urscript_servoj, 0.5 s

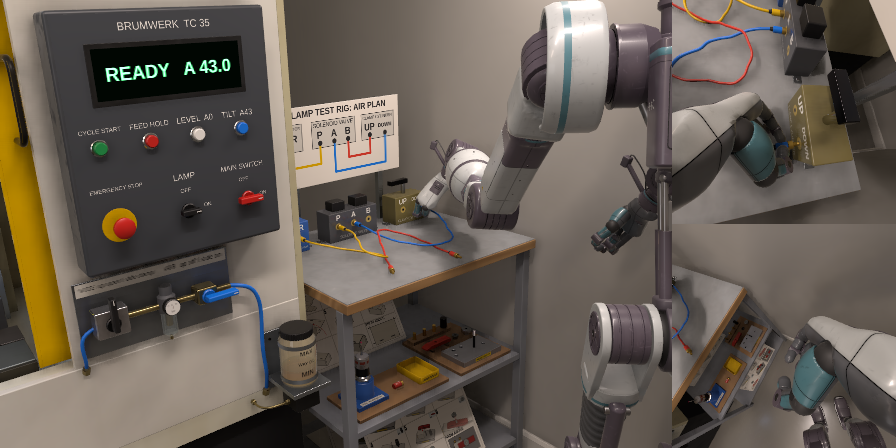R joints 4 17 -34 139 14 -89 88, 351 67 90, -16 74 -66, 78 -31 -54, 15, tips 24 33 133, 26 83 135, 8 55 93. L joints 51 12 6 62 -20 -85 152, 854 527 43, 71 22 -67, 67 -51 54, 0, tips 25 -45 133, 27 -72 136, 9 -56 78. Torso joints 538. Base. Camera -1240 341 645, 93 22 -29, 21 -98 -5
servoj([0.0738, 0.2969, -0.5901, 2.4244, 0.2450, -1.5599, 1.5273]) # right
rq_move(222) # right
set_thumb([0.024, 0.033, 0.133]) # right
set_index([0.026, 0.083, 0.135]) # right
set_middle([0.008, 0.055, 0.093]) # right
servoj([0.8846, 0.2089, 0.1067, 1.0866, -0.3541, -1.4820, 2.6575]) # left
rq_move(255) # left
set_thumb([0.025, -0.045, 0.133]) # left
set_index([0.027, -0.072, 0.136]) # left
set_middle([0.009, -0.056, 0.078]) # left
set_torso([0.538])
set_base([0.000, 0.000, 0.0000])

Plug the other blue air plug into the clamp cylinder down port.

servoj([0.0743, 0.2959, -0.5911, 2.4228, 0.2440, -1.5604, 1.5275]) # right
set_index([0.026, 0.083, 0.136]) # right
servoj([0.8996, 0.2158, 0.1096, 1.0568, -0.3530, -1.4663, 2.6563]) # left
set_thumb([0.029, -0.064, 0.122]) # left
set_index([0.031, -0.053, 0.124]) # left
set_middle([0.009, -0.056, 0.079]) # left
set_base([0.000, 0.000, 0.0001])
